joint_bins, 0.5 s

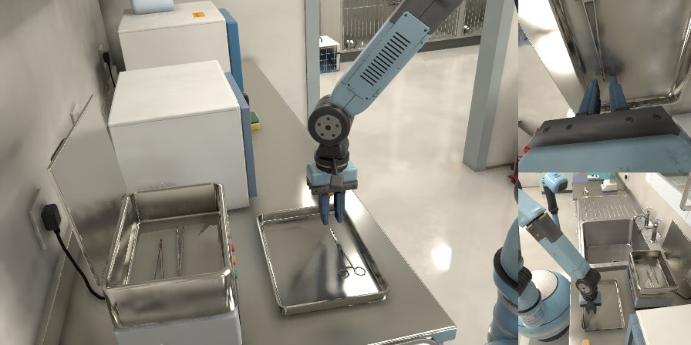R joints -73 10 -9 133 3 37 64, 345 386 50, 0 0 -100, 5 100 0, 20. Camera -457 665 623, 87 -14 -48, -20 -98 -7

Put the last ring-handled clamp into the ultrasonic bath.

129 134 129 132 130 118 126 55
